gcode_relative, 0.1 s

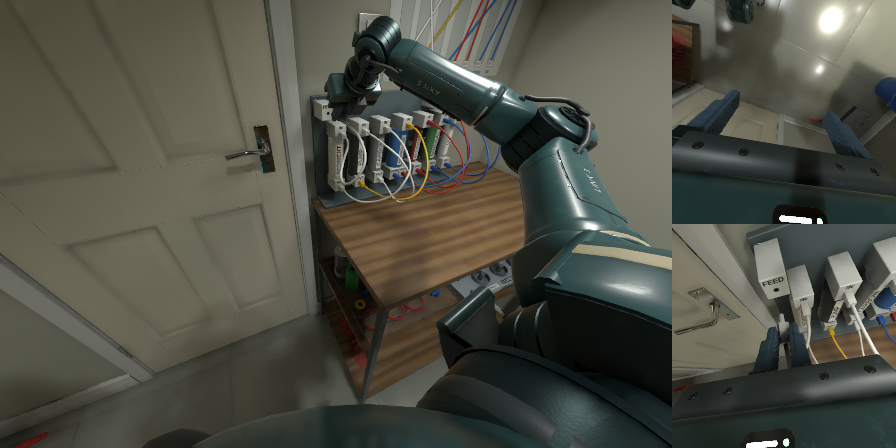R 612 -402 326, 74 -15 -65, -21 -98 -2, 15. L 301 379 210, 0 0 -100, 1 100 0, 110. Base. Head -34 38. Camera 101 -48 458, 65 -44 -61, -56 -83 0

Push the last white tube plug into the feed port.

T1 G91 G1 X8.6 Y-1.5 Z-0.2 A0.2 B-0.2 C0.1 S0.0
